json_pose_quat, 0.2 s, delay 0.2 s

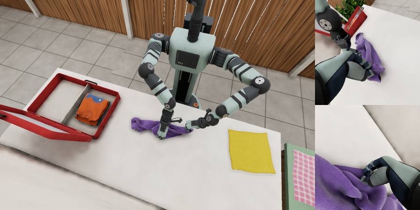R 570 -1 22, -9 2 -100, 99 -8 -9, 10, tips 13 29 104, 18 51 105, 4 52 104, -11 52 102. L 483 142 74, 0 0 -100, -23 97 0, 0, tips 12 -29 105, 18 -41 105, 3 -40 106, -11 -38 103. Base. Camera 920 77 1082, -46 -16 -87, -33 94 0
{"right": {"position": [0.570, -0.001, 0.022], "rotation": [0.038, -0.734, -0.678, 0.028], "gripper": 0.010, "thumb": [0.013, 0.029, 0.104], "index": [0.018, 0.051, 0.105], "middle": [0.004, 0.052, 0.104], "ring": [-0.011, 0.052, 0.102]}, "left": {"position": [0.483, 0.142, 0.074], "rotation": [0.001, -0.113, 0.994, 0.000], "gripper": 0.000, "thumb": [0.012, -0.029, 0.105], "index": [0.018, -0.041, 0.105], "middle": [0.003, -0.040, 0.106], "ring": [-0.011, -0.038, 0.103]}, "base": [0.000, 0.000, 0.000]}

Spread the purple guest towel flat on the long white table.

{"right": {"position": [0.570, 0.000, 0.017], "gripper": 0.013, "thumb": [0.013, 0.026, 0.104], "index": [0.018, 0.052, 0.105], "middle": [0.004, 0.052, 0.105], "ring": [-0.011, 0.053, 0.102]}, "left": {"rotation": [0.001, -0.113, 0.994, 0.001], "thumb": [0.016, -0.058, 0.090], "index": [0.015, -0.024, 0.097], "middle": [0.004, -0.030, 0.100]}}
